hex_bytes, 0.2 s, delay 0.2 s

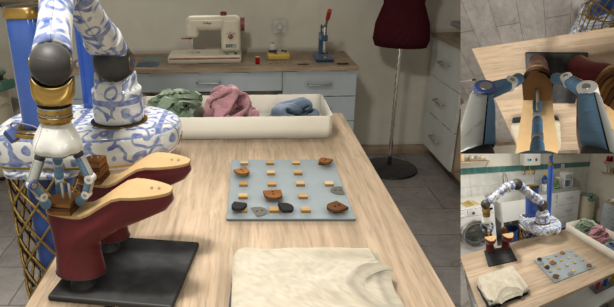R -325 431 918, -6 100 0, 63 4 78, 51, tips 0 -33 146, 29 17 146, -29 17 146. Base. Camera 637, -1 36 93, 100 2 0

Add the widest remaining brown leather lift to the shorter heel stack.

8008087CA8008008009938007F3800800800800800800800800800800
